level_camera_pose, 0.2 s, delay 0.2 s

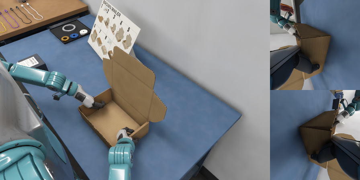R 9 762 428, 62 68 38, -60 10 79, 7, tips 14 44 123, 21 65 124, 4 68 124. L -172 758 630, 48 69 54, -68 -10 73, 10, tips 16 -43 123, 21 -68 124, 4 -68 123. Base. Camera 1597, 0 73 68, 100 0 0
R502691357562568538440510579007t500500500i500500500m500500500 L457690407548569554432490573010t500500500i500500500m500500500 B500500500

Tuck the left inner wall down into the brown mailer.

R503693356563566541438510578000t503511496i500498499m500501500 L457694407550567555433490573000t504475488i499511497m500501500
